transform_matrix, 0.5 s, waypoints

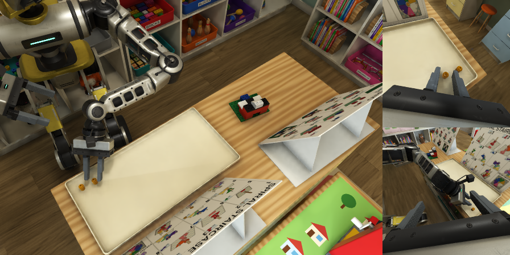R 362 -43 238, 31 76 -57, 95 -25 19, 110. L 515 -3 43, 62 -36 -70, -50 -86 0, 29. Camera 973 78 902, -48 27 -83, 44 90 4
right matrix: 0.000 0.950 0.311 0.362 0.604 -0.248 0.757 -0.043 0.797 0.188 -0.574 0.238; gripper: 0.110
left matrix: 0.603 -0.504 0.619 0.515 -0.353 -0.864 -0.360 -0.003 0.716 -0.002 -0.698 0.043; gripper: 0.029

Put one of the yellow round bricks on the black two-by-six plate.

left matrix: 0.604 -0.500 0.621 0.517 -0.349 -0.866 -0.358 -0.006 0.717 -0.001 -0.697 0.027
